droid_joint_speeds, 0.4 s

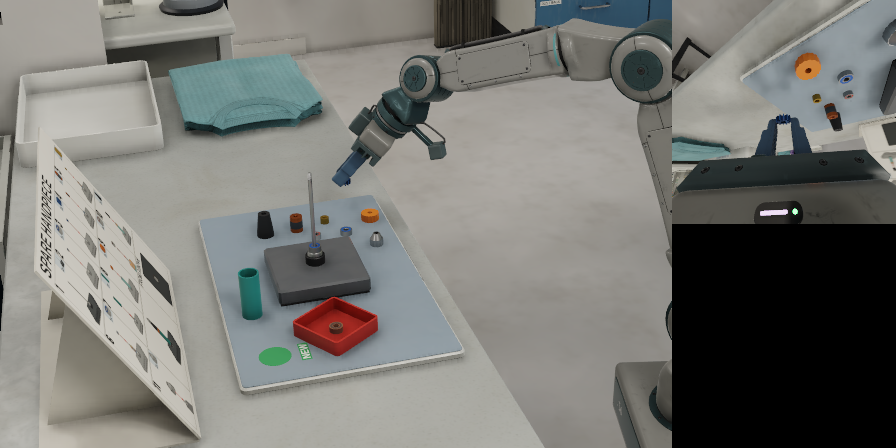R joints 44 14 13 95 16 34 -29, 595 -292 73, 63 -15 -77, 24 97 1, 19. Torso joints 232. Base. Camera 529 1363 852, 4 -88 -47, -100 -2 -5

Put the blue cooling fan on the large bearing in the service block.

[-0.28, -0.16, -0.05, -0.34, -0.30, 0.43, 0.50, 0.92, 0.000, 0.000, 0.000, 0.000]
